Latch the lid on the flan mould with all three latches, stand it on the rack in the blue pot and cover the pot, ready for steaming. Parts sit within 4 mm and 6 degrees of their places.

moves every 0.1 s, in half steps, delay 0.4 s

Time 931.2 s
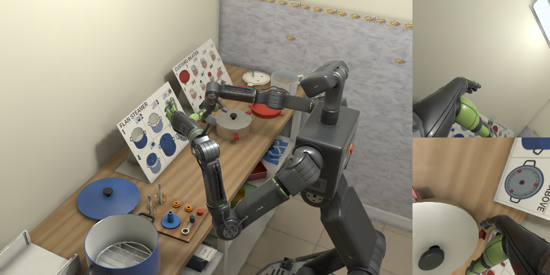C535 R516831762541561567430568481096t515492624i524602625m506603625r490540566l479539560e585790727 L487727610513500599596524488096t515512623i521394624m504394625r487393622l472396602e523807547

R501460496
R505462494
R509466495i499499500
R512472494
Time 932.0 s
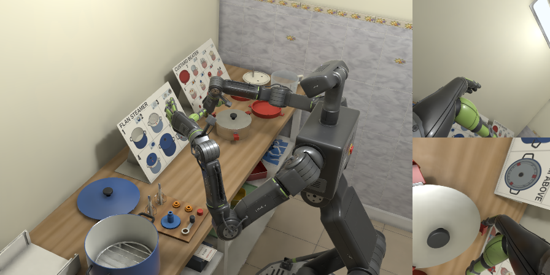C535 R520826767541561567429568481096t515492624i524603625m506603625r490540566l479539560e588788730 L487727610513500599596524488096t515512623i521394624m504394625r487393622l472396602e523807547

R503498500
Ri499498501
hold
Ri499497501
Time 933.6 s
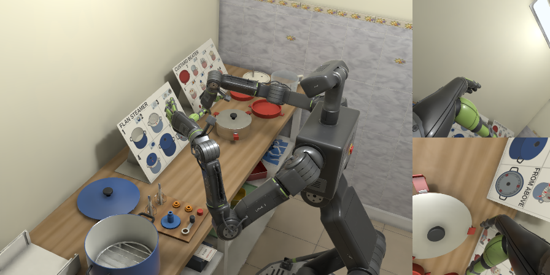C535 R515816761536562570430567475095t515492624i523600626m506603625r490540566l479539560e585783729 L487727610513500599596524488096t515512623i521394624m504394625r487393622l472396602e523807547

R569490432506466502500
R573498430506466502500
R576504432507466501500
R575512434510466500500
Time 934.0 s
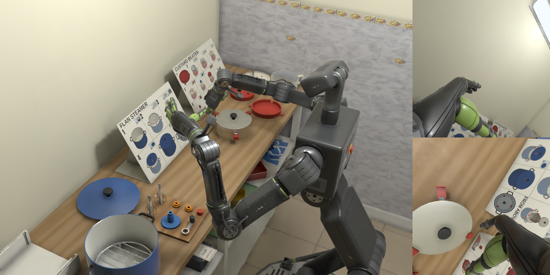C535 R520809749515562577437566459094t515492624i523598627m506603625r490540566l479539560e595785736 L487727610513500599596525488096t515512623i521394624m504394625r487393622l472396602e523807547

R570518440510468500500
R560524446511468499500
R551530454514468498500
R540532462512470497500
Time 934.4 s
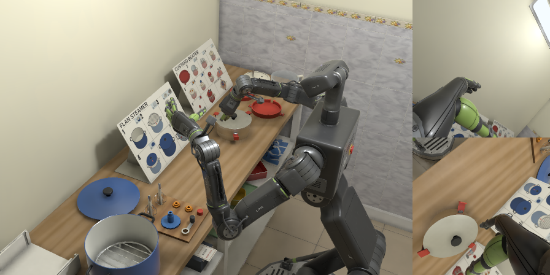C535 R534808734493558581448567447094t515492624i523598627m506603625r490540566l479539560e607789741 L487727610513500599596525488096t515512623i521394624m504394625r487393622l472396602e523807547

R529534472512474497500
R516528482510480497500
R510518490507486498500
R505510494
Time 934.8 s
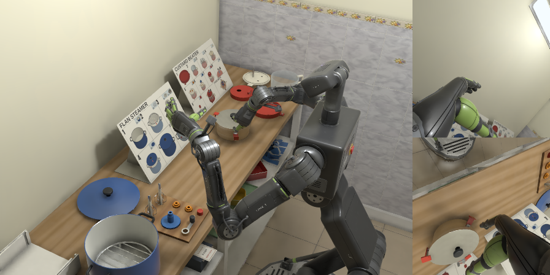C535 R546813723472550582461573443094t515492624i523598627m506603625r490540566l479539560e617792743 L487727610513500599596525488096t515512623i521394624m504394625r487393622l472396602e523807548

hold
hold
hold
hold
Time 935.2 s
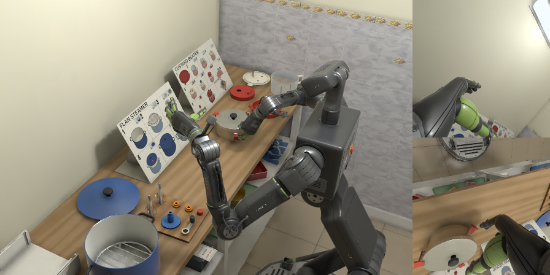C535 R549818719461545581471577443094t515492624i523598627m506603625r490540566l479539560e622794744 L487727610513500599596525488096t515512623i521394624m504394625r487393622l472396602e523807548

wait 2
R499520507
R495544513
R492560519502498501500
R490564523
R489550530
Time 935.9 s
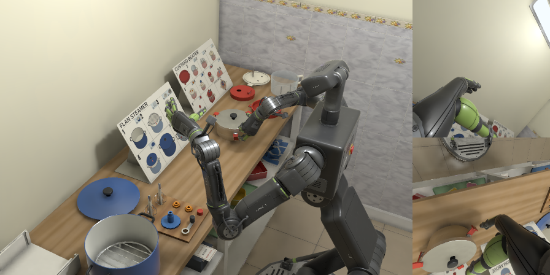C535 R549819718460544580472578444094t515492624i523598627m506603625r490540566l479539560e622794744 L487727610513500599596524488096t515512623i521394624m504394625r487393622l472396602e523807548

R486528535
R488500529
R492480517
R497466508
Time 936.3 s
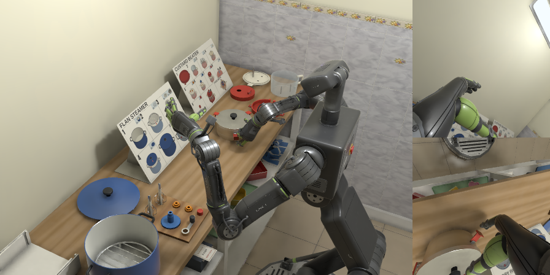C535 R547829721460543581472578444094t515492624i523598627m506603625r490540566l479539560e626798743 L487727610513500599596524488096t515512623i521394624m504394625r487393622l472396602e523807548

R501460508i500504499
R502460514i500504499
R504468518i501504498
R501472521i500502499
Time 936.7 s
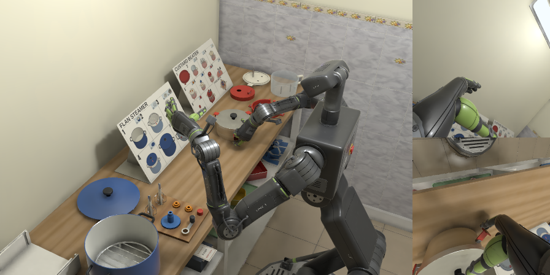C535 R544833728460544580473578444094t515492624i523599626m506603625r490540566l479539560e628797744 L487727610513500599596524488096t515512623i521394624m504394625r487393622l472396602e523807548

R501480521i501500500m500499500
R500488513i500502499
hold
Ri500502499
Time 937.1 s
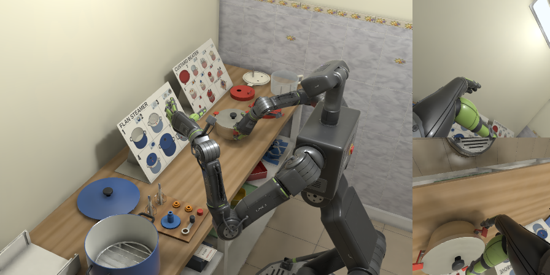C535 R544825730459544580472578444096t515492624i523602625m506603625r490540566l479539560e628793745 L487727610513500599596525488096t515512623i521394624m504394625r487393622l472396602e523807548

R503498500
hold
Ri500505499
hold
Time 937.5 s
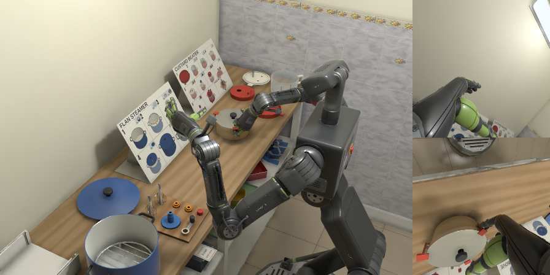C535 R544823733459543580472578444094t515492624i524599626m506602625r490540566l479539560e629792746 L487727610513500599596525488096t515512623i521394624m504394625r487393622l472396602e523807548

hold
R508484483i500501500
R513468467497502500500t500506500i500494500m500494500
R514460460491504498500t500512500i500488500m500488500
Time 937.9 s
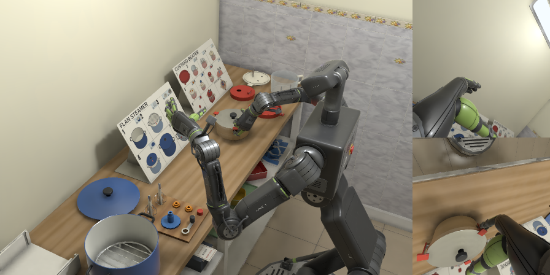C535 R544823733459543580472578444094t515492624i523599626m506602625r490540566l479539560e629792746 L487727610513500599596524488096t515512623i521394624m504394625r487393622l472396602e523807548

R513460464484508498500t500512500m500488500
R506468482475514496500t500510499i500490499m500488500
R499476502468518495500t500512500i500488500m500488500
R494478521467518494500t500512500i500487500m500488500
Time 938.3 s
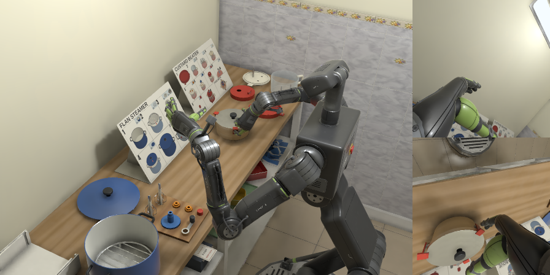C535 R545820730460544580472578443094t515493624i523602626m506601625r490540566l479539560e628791746 L487727610513500599596524488096t515512623i521394624m504394625r487393622l472396602e523807548

R491478531467518494500t500506500i500494500m500495500
R489480540465518496500t500503500i500496500m500496500
R487482546465518496500i500499500m500499500
R486484550465518496500t500507499i500495500m500495499r500500499l500500499
